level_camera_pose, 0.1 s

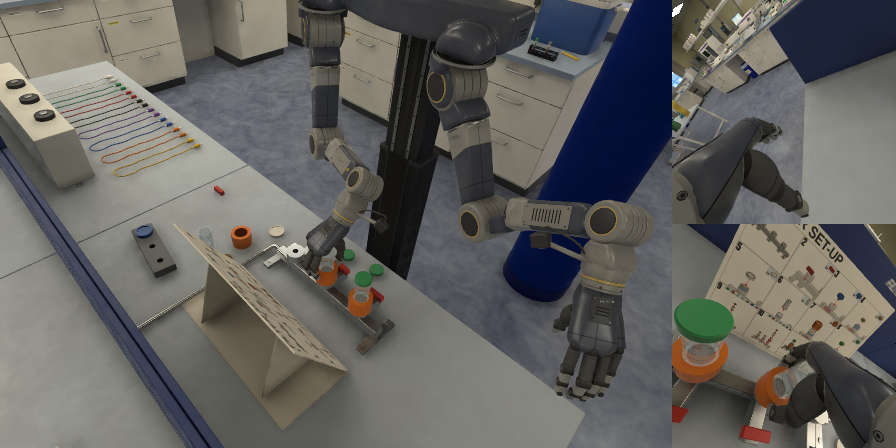R 10 787 681, 0 100 0, -81 1 -58, 51, tips 16 12 124, 24 79 125, 7 79 125, -10 43 56, -22 41 51. L 402 612 349, 1 100 0, 27 0 96, 96, tips 15 12 123, 21 -106 124, 4 -106 125, -13 -107 122, -28 -104 102. Base. Camera 895, 3 68 73, 100 -4 0
R502697420500600500419501442051t500500500i500500500m500500500r500500500l500500500 L600653337501600500527500596096t500500500i500500500m500500500r500500500l500500500 B500500500

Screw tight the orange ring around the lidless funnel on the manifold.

R502697420500600500402500481036t501515498i499493499m500492498l501499501
